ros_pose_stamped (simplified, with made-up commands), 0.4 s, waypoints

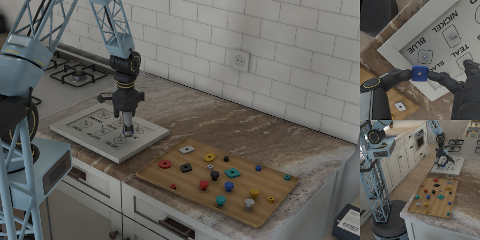R 665 -73 986, 5 2 -100, 89 46 5, 34, tips 0 -30 158, 30 110 168, 0 27 160, -30 109 168. Camera -863 -718 1913, 85 25 -47, 29 -96 2
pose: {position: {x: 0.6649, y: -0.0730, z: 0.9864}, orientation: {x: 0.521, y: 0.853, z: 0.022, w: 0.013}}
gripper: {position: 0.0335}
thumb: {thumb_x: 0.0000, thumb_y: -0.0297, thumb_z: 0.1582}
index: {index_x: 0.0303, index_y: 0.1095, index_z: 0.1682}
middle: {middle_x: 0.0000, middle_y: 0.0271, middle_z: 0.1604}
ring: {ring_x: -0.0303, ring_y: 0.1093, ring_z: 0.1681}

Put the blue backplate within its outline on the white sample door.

pose: {position: {x: 0.6709, y: -0.0377, z: 0.9832}, orientation: {x: 0.526, y: 0.850, z: 0.021, w: 0.012}}
gripper: {position: 0.0189}
thumb: {thumb_x: 0.0000, thumb_y: -0.0278, thumb_z: 0.1572}
index: {index_x: 0.0303, index_y: 0.1094, index_z: 0.1689}
middle: {middle_x: 0.0000, middle_y: 0.0240, middle_z: 0.1593}
ring: {ring_x: -0.0303, ring_y: 0.1094, ring_z: 0.1680}
